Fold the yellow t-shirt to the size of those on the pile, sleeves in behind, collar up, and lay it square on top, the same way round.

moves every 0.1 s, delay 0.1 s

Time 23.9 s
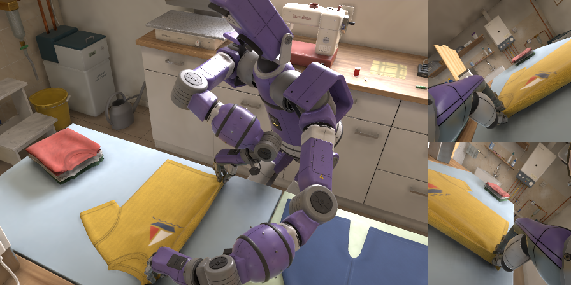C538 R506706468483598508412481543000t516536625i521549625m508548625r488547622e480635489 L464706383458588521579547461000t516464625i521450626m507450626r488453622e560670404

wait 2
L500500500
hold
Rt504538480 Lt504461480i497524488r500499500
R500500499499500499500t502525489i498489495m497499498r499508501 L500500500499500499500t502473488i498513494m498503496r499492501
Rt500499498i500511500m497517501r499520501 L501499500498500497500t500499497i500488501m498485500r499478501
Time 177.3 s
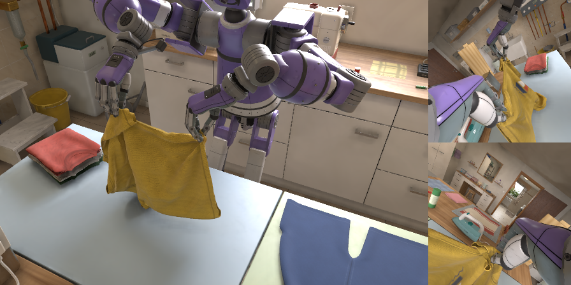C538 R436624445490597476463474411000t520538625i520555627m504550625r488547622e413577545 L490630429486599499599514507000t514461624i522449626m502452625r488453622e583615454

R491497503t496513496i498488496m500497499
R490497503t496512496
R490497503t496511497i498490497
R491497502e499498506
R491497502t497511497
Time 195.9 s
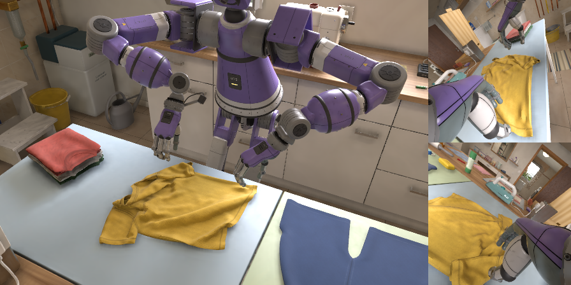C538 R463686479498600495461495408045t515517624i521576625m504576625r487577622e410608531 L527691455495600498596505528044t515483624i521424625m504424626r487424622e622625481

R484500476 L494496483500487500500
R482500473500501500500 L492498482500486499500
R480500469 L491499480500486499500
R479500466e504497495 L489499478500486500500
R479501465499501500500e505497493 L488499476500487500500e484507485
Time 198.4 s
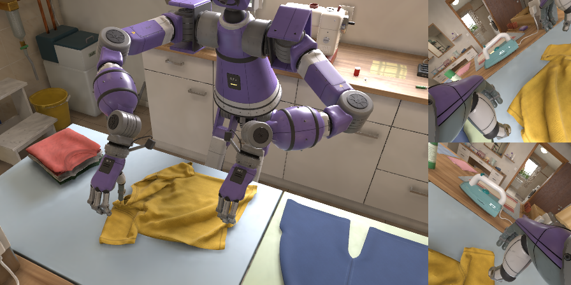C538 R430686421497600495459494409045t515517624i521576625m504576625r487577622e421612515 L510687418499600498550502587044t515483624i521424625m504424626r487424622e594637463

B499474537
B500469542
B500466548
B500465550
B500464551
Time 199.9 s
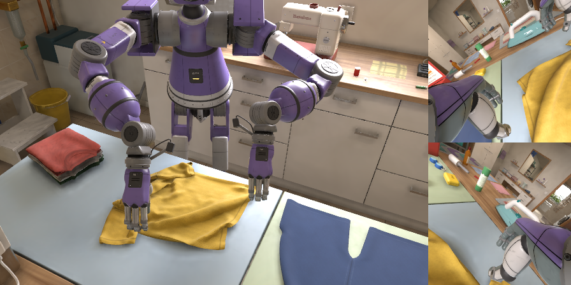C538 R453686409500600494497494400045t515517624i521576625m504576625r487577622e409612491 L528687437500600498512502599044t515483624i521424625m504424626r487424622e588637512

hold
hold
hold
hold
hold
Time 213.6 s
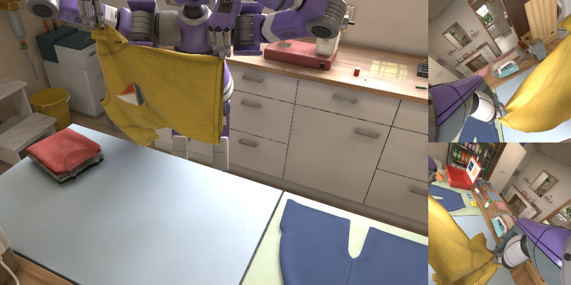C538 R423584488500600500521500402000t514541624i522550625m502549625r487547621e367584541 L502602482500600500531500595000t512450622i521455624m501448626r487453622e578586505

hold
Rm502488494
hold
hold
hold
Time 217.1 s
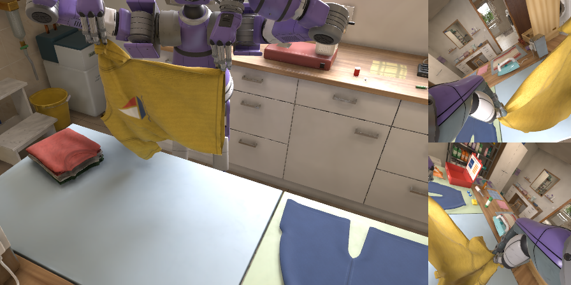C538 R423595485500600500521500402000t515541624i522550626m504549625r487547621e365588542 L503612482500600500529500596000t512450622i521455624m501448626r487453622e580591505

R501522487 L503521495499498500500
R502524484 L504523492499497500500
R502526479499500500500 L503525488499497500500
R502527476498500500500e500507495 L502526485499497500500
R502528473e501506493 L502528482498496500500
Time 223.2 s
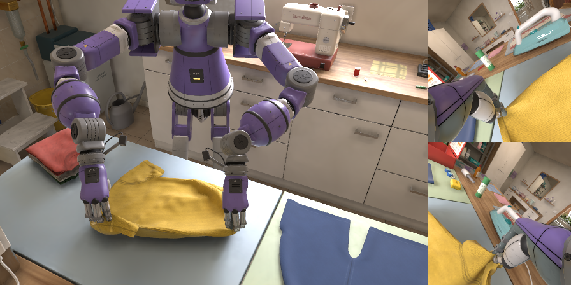C538 R429679405501599486521486403000t515541624i522550625m504549625r487547621e391621501 L510694410501599486501514599000t512450622i521455624m501448626r487453622e564634492

R499505512499503500500 L500501504498502500500
R499507517499503500500 L500502506497502500500
R499508519499503500500e487499510 L500502507497502500500
R499510521499504501500 L500503508496503500500
R499511522499504500500 L501504508495503500500
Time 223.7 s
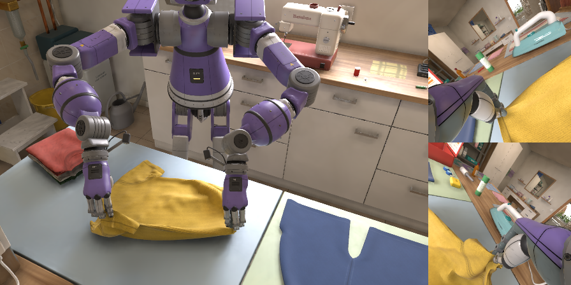C538 R429681411501599485517485403000t515541624i522550625m504549625r487547621e386621505 L510695412500598482504518598000t512450622i521455624m501448626r487453622e566635494

R500514524500504500500 L500506509495503500500
R499514525499504500500 L500505509495503500500
R499515525499504499500 L500506509495503500500
R500516525499505499500 L500508510495503500500
R501518525499505499500 L500508510494503500500
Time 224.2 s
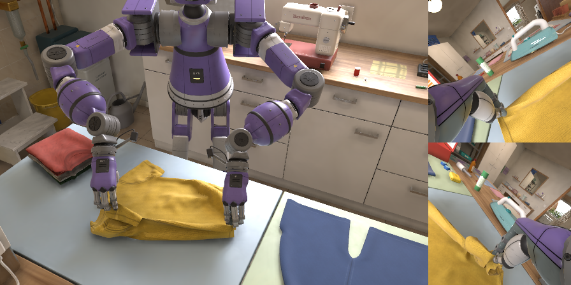C538 R429688423499598483510483402000t515541624i522550625m504549625r487547621e379625511 L510698417499596473510527596000t512450622i521455624m501448626r487453622e571639498

R501519524499504499500 L500509510494503500500
R500519523499504499500 L500510509495503499500
R500518522499504500500 L500509509495503499500
R500518520499504500500 L500510508495503499500
R501517518499503499500 L500510508495502499500
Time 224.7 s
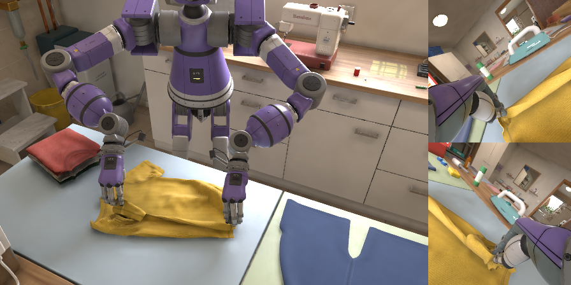C538 R429698436499598480502480402000t515541624i522550625m504549625r487547621e375631517 L510702421499593464515536592000t512450622i521455624m501448626r487453622e574644502

R502514514500503499500 L500508506496502499500
R503512510e499522510 L500506505
R501508507e499530515 L500505503498501500500e501501501
R498505504500501500500e499520512 L500503502
Re500505504
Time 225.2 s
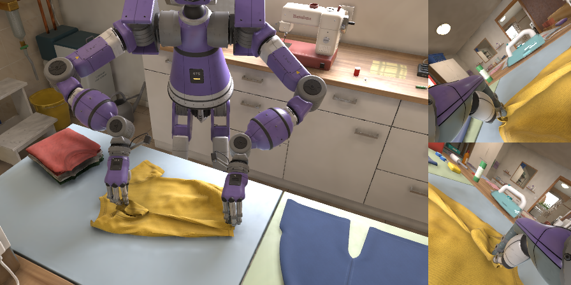C538 R430705443500598480497480402000t515541624i522550625m504549625r487547621e374641523 L510706424498591458519541589000t512450622i521455624m501448626r487453622e576647504

hold
hold
hold
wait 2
R500501501
hold
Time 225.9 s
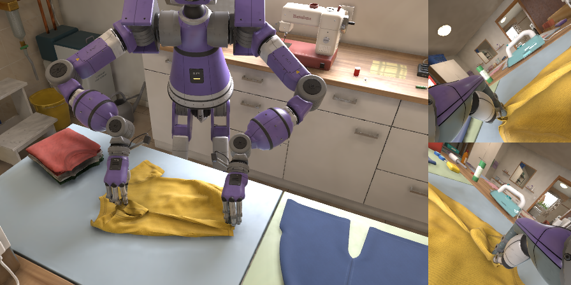C538 R429705443499598480497480402000t515541624i522550625m504549625r487547621e374642524 L510706424498591458519542589000t512450622i521455624m501448626r487453622e576647504

hold
hold
hold
R500492489500499500500 L500497496501500500500
R500482477501498501500 L501493491503499500500
R500476469502497501500 L501490488504499500500
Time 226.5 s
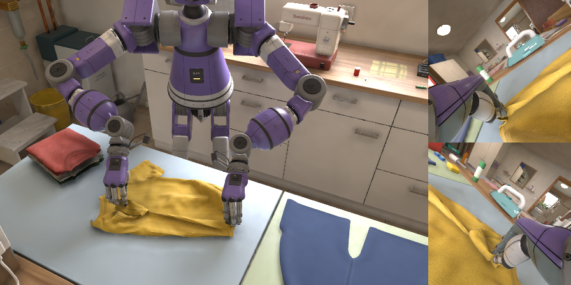C538 R429703440500598480498480402000t515541624i522550625m504549625r487547621e374642523 L510705423498591459519541589000t512450622i521455624m501448626r487453622e575646504

R500474466502497500500 L501489487504499500500
R500474467502497500500 L500489488504499500500
R500474467502497501500 L500489488504499500500
R500476469502497501500 L500490488503499500500
R500478470502497500500 L501491488503499500500
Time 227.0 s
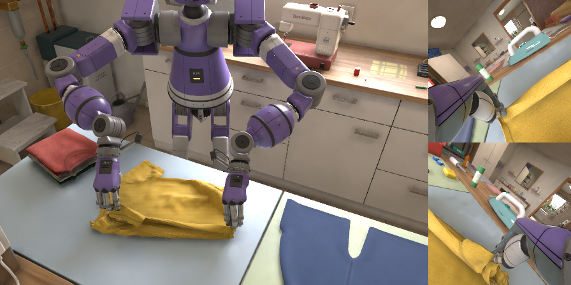C538 R429690423499599484503484401000t515541624i522550625m504549625r487547621e379635513 L510700417499594465517534592000t512450622i521455624m501448626r487453622e573641500

R500482475501498500500 L501492490503499500500
R500485480500498500500 L500493492
R500490488 L499496496501500500500
R499495494 L500498498
R500500499 L500500500
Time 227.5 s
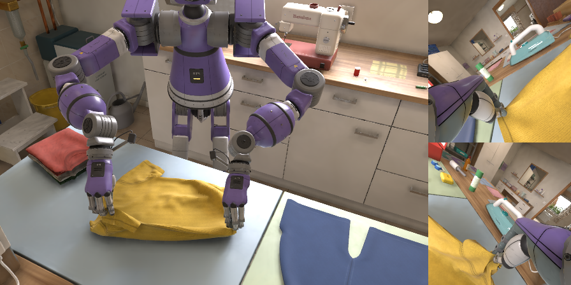C538 R429682413500599486507486401000t515541624i522550625m504549625r487547621e385630506 L510697413499595469516531594000t512450622i521455624m501448626r487453622e571638497

R500504503 L500502501
R500509509 L500504503499500500500
R499513513499501500500 L500505504498500500500
R499516516498502500500 L500507505497501500500
R499519519 L499508507497501500500
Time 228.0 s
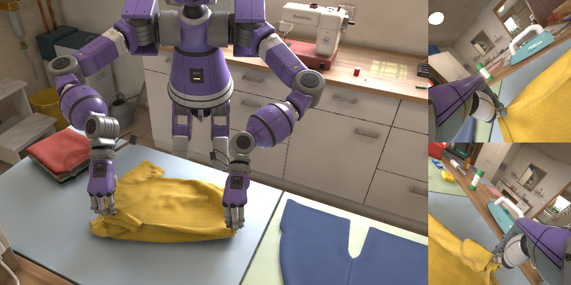C538 R429686416500599485506485401000t515541624i522550625m504549625r487547621e384632508 L510698414499594467516533593000t512450622i521455624m501448626r487453622e571639498

R500522523499501500500 L499509508497501500500
R499524525498502500500 L500510509496501500500
R499525526498503500500 L500510509496501500500e503507505
R500524527498502499500 L499510509496501500500
R500523526498502499500 L500510509497501500500
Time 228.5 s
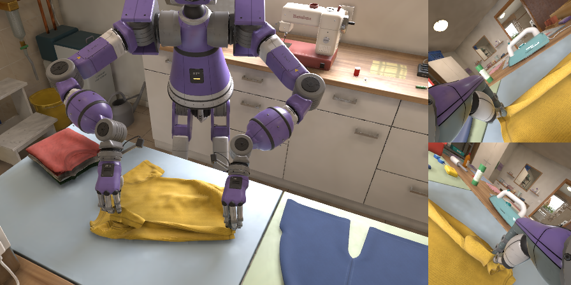C538 R429698429499598481502481402000t515541624i522550625m504549625r487547621e379638516 L510703418498592461518539590000t512450622i521455624m501448626r487453622e573644501

R499521524498502500500 L500510509497501499500
R500513514 L499505505
R500505505 L499502502499500500500
hold
hold
hold
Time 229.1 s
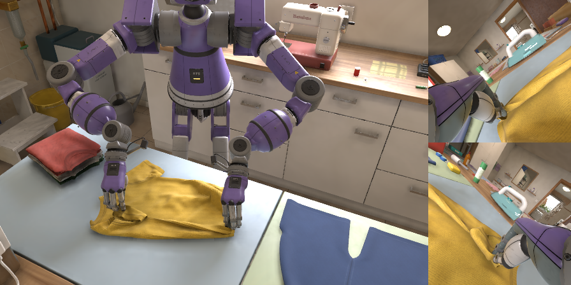C538 R429704437499598479500479402000t515541624i522550626m504549625r487547621e376643521 L509706421499591457519542589000t512450622i521455624m501448626r487453622e574647503

R500500500501500500500t505537480i496476488r500501500 L500500500503500500500t508471483r500499500
R500500500502500500500t503525488i498487494m500498497r499508501 L500500499505500500500t506483491i499508496m503507495r500493501
R500500499503500500500t501497498i499509500m500515500r499517501 L500499499507500500500t504508500i501487502m503491499r499484501
R500500500503500499500t500478500i500525501m500529502r499525500 L500500499508500500500t503526502i500479502m502482499r500478500
R500500500503500499500t500474500i497527500m501524500r500518500 L500499499508500500500t503529503i500478502m502483499
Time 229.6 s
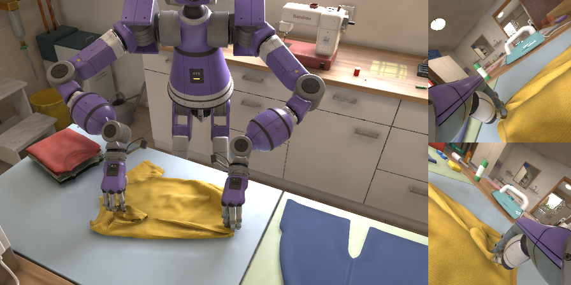C538 R429705437499598482500482402000t515541623i523554626m503557625r486558622e376642521 L509706421499594465519535592000t512451621i522452624m503443626r487443623e574645502

R499500500504500500500t500478501i498520499m501515500r502510499 L500500500508500500500t503527503i500485501m501486500r501492499
R500500500504501500500t500492500i498507499m500504499r501507500 L500499500508500500500t501510501i499490500m501495500r500495499
R500500501504501500500 L500499500508500500500t500503500
R500499501504500500500i500499500 L500499500508499500500t500499500r500497500
R500499501503500500500t500501500 L500499501508499500500
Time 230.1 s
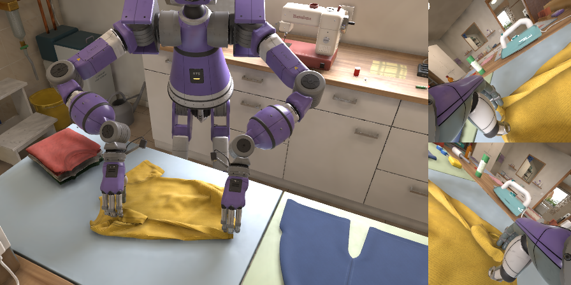C538 R429705437500599489500489401046t515517624i521577625m504577625r487576622e377641519 L509706421499598478519521596037t515479624i521428626m504427625r487428621e572641499

R500500502503501500500 L500499502508499499500e496489493
R500500503504501500500 L499499503508499499500
R500499504504501500500 L499497504507499499500
R500497507503501500500 L500495505506498500500
R500493513503502500500 L499492510506497500500
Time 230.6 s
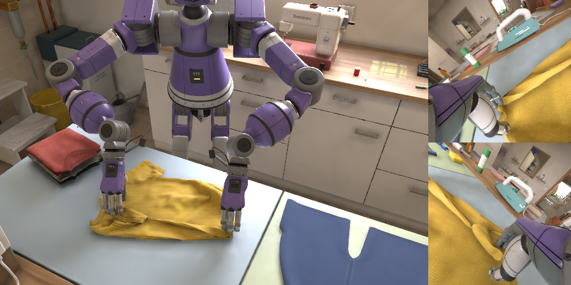C538 R429704439500600495498495400044t515517624i521577625m504577625r487577622e377640518 L509705423500600492517508598036t515479624i521428626m504427625r487427622e570636496

R500489518503503500500 L499488515506496500500
R500488522503503500500 L499486519505496500500
R501490524503504500500 L499487520503496500500
R502492525503504500500e493493507 L498487522501497500500
R502493524503504500500 L498488522501498500500
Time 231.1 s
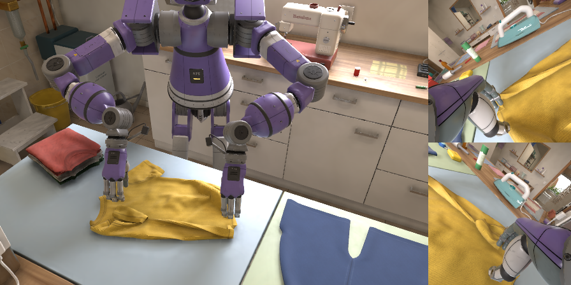C538 R429699450500600500492500400044t515517624i521576625m504577625r487577622e373637522 L509699433500600500510500600036t515479624i521428626m504427625r487427622e573633497

R501493524503505500500 L498488523501498500500e509493505
R502494525503506500500 L498489525500498500500e509493505
R502495526502506500500 L498488527500498500500
R502495527502506500500 L499489528501498500500
R503496526502506500500 L498490527
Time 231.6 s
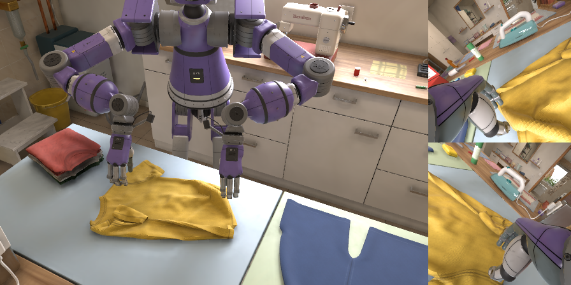C538 R430696463500600504482504402044t515517624i521576625m504577625r487577622e370635525 L508693446500600499506501600036t515479624i521428626m504427625r487427622e578630500

R503496525502506500500 L498490527500499500500
R503497524502506501500 L498491526500499500500
R503497525502506501500 L498491526
R503498524502506501500 L498492525501499500500e503495501
R502498522502506500500 L498492523
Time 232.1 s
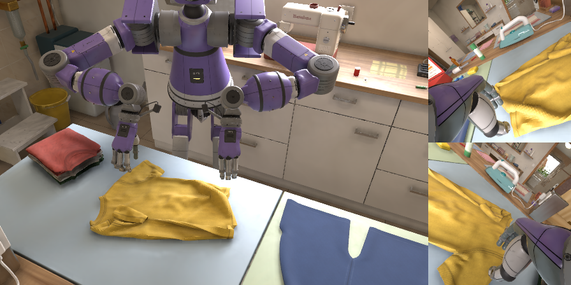C538 R432694477500600507471506404044t515517624i521576625m504577625r487577622e369636528 L507687460499600499504501600036t515479624i521428626m504427625r487427622e582629503

R502498520502505500500 L498492521
R502498517501504501500 L499494519500500499500
R502500510501503501500 L499497512
hold
R500500500
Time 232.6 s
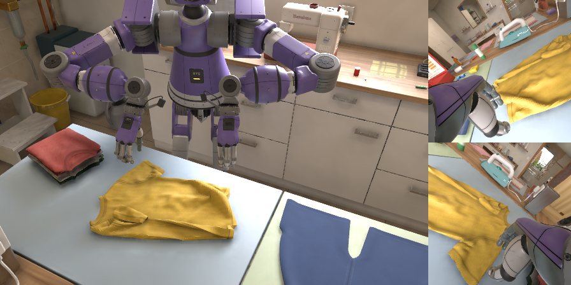C538 R433693485500600508464508407044t515517624i521576625m504577625r487577622e369637528 L506684469500600499503501600036t515479624i521428626m504427625r487427622e583628503

hold
hold
hold
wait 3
R503501502499503500500t500505500i500495500m500495500r500494500 L501503498500502500500t500498500i500502500r500502500
R506503505497506501500 L502507496499504500500t500492499i500505499m500502500
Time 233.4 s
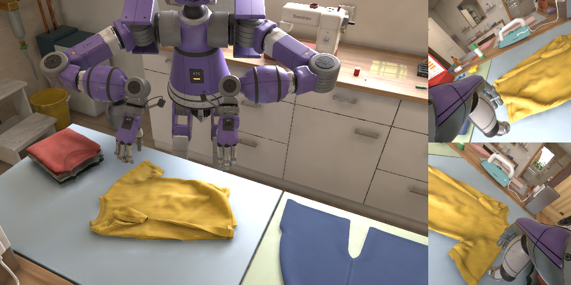C538 R432693485500600509464508407044t515518624i521576625m504577625r487577622e369637528 L506684469500600500504500600036t515479624i521428626m504427625r487427622e582628503

R508505507496508501500i500495500m500495500 L502511495498505500500t500498500i500502500m500501500r500502500
R509506507495509501500t500503500i500498500m500499500e512511489 L502512495498506501500t500492498i500505499m500503499
R509507507495509502500t500511498i500494499m500497499e514509485 L501512494498507501500t500502500i500499500m500502500
R509508507495509502500t499500500i500499500m500499500e516508483 L502513494498507500500m500501500
R508509507496509502500t500506498i500495499m500497499e516509485 L502516494498506500500
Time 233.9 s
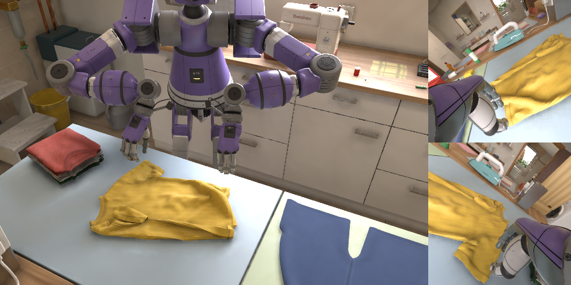C538 R437696488499600501450500413027t515527623i521568625m504570625r487571622e375642523 L507690466499600497515503599027t515473624i521432625m504430625r487429622e585630506

R507509506496508501500t500495501i500502501m500500501e515509488 L502515494498505501500
R506510506497506501500t500497501e513508490 L501516494498504501500
R504511505498504501500e510506492 L500516496499503500500
R502511502e507502494 L500516496
R501511500500501500500e504499496 L500516496
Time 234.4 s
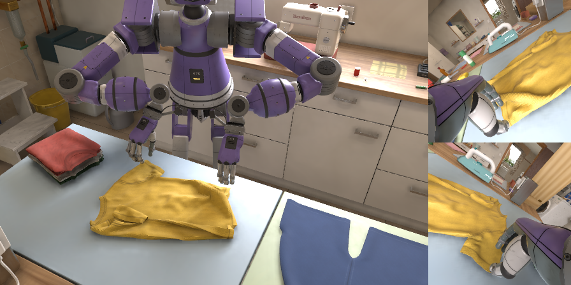C538 R440701491496600495441494420032t515524624i521570626m504570626r487571622e382647516 L508699463499600494522506597031t515476624i521430625m504430625r487430622e586633507

R500511500e503498497 L499515497
R500510500e502498498 L499515498
R500510500e502499497 L500514499
R500509500e503498496 L500512498
R500509500e503498496 L499511499
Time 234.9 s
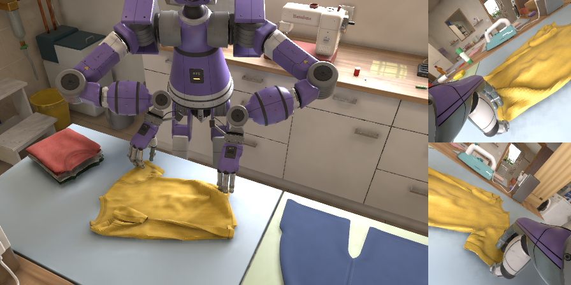C538 R440707491496600495440494420032t515523624i521570626m504570626r487571622e383646515 L507706461499600494522506597031t515476624i521430625m504430625r487430622e584637507

R500507500e503498497 L499509499
R500504500e502499498 L500505499
Re501499499
hold
hold
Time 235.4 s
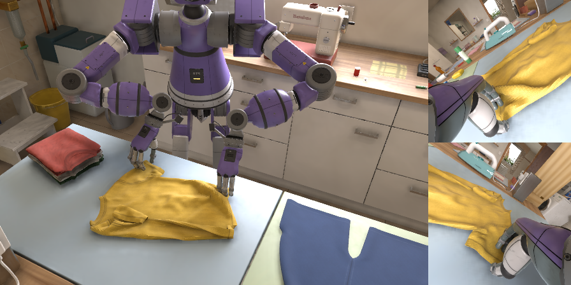C538 R440709491497600495440494420031t515524624i521570626m504570626r487571622e384645513 L507709461499600494522506597031t515476624i521430625m504430625r487430622e583638507

Lt500500501
Rt500505500i500494499m500494499r500494500 Lt500496500i500504500m500504500r500505500
Re502498498
Ri500494500m500494500r500494500 Lt500495500i500504500m500504500r500505500
Rt500505500i500496500m500495500r500494500 Li500504500m500505500r500505500
Rt500505500i500496500m500495500r500494500 Lt500496500i500504500r500505500
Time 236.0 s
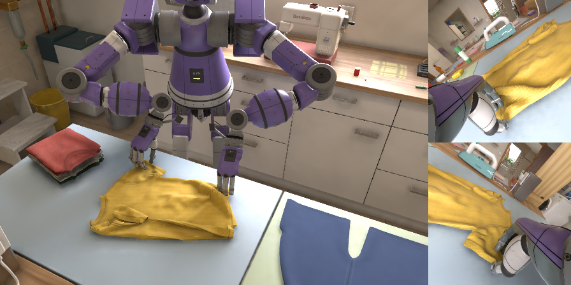C538 R440709491497600495440494420022t514527624i521564625m504564625r487564622e384644513 L507709461499600494522506597025t515474624i521434625m504434625r487435622e583638507

Ri500495500m500495500r500494500 Lt500495500i500504500m500505500r500505500
Rt500506500i500495500m500495500r500494500 Lt500494500i500504500m500505500r500505500
Rt500506500i500495500m500495500r500494500 Lt500494500i500504500m500505500r500505500
Rt501507500i500495500m500494500r500494499 Lt500494500i500505500m500505500r500505500
Rt501508499i500495500m500494500r500494499 Lt500493499i500505500m500505500r500505500
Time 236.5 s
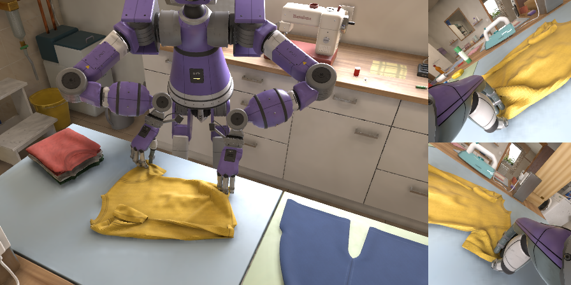C538 R440709491497600495440494420010t514531625i521557626m504556626r487555622e384644513 L507709461499600494522506597014t515470625i521440625m504442625r487443622e583638507

Rt500508499i500494500m500494500r500494500 Lt500493499i500505500m500505500r500505500
Rt500507499i500494499m500494499r500495500 Lt500493499i500505500m500505500r500506500
Rt500507500i500493499m500495500 Lt500495500i500505500m500505500r500506500
Rt500507499 Lt500496500i500506500m500505500
Rt501511496i499494498m501496498 Lt500494500i500507499m500506500
